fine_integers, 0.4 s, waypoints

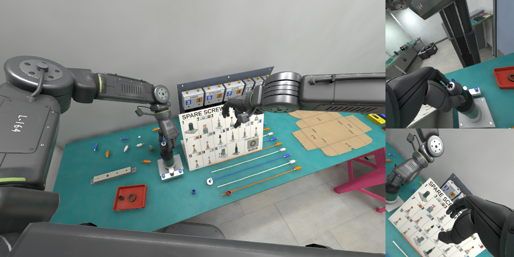R 464 -101 330, 0 0 -100, 86 50 0, 40, tips 12 13 105, 20 66 105, 5 65 105, -8 34 56, -18 33 50. L 431 137 190, -16 16 -97, 73 68 -1, 24, tips 26 -20 104, 15 -61 105, 0 -52 103, -8 -36 47, -18 -35 43. Base. Head 4 52. Camera 134 4 699, 61 5 -79, 8 -100 0
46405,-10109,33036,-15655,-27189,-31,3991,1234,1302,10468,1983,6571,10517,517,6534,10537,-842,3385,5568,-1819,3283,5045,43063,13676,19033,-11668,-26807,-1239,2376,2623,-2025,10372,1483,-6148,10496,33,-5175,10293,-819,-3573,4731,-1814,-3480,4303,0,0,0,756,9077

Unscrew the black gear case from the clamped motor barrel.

46161,-10108,33148,-15668,-27208,-44,3985,1228,1316,10490,1979,6580,10549,514,6552,10542,-845,3385,5527,-1803,3290,5049,42613,13964,19210,-11172,-26937,-1340,1077,1923,-5925,8472,1683,-3748,9796,433,-3875,9693,-829,-3513,4754,-1770,-3449,4351,-3,22,10,766,9074
